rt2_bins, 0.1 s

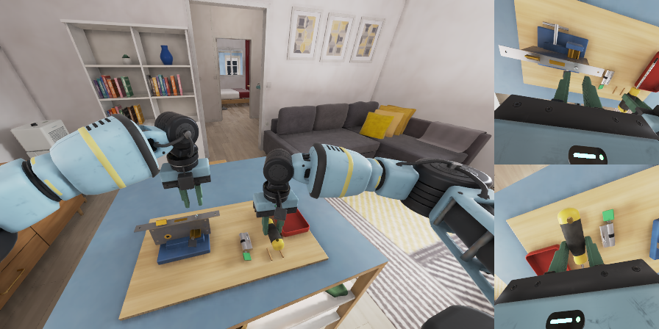R 483 -197 95, -8 3 -100, 12 99 2, 32. L 571 12 184, 1 -1 -100, -5 -100 1, 24. Base. Camera 195 -28 507, 82 -26 -51, -30 -95 0

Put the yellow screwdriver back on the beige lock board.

0 128 127 118 126 126 133 254 128 128 123 129 128 128 200 128 128 128
